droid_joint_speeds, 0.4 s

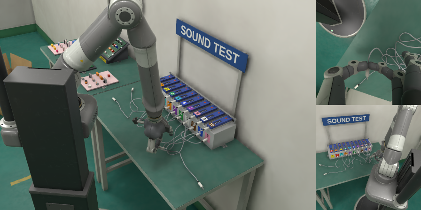R joints 94 36 14 138 -12 4 -57, 148 -350 913, 13 -5 -99, 95 -30 14, 0, tips 0 -13 158, 30 100 174, 0 9 160, -30 100 173. Torso joints 889. Base. Camera -973 -442 1912, 82 7 -57, 9 -100 1

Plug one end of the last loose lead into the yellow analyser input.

[-0.57, 0.15, -0.01, 0.11, -0.43, -0.16, -0.36, 1.00, 0.000, 0.000, 0.000, 0.000, 0.000, 0.000, 0.000, 0.000, 0.000, 0.000, 0.000, 0.000, 0.000, 0.000, 0.000, 0.000]
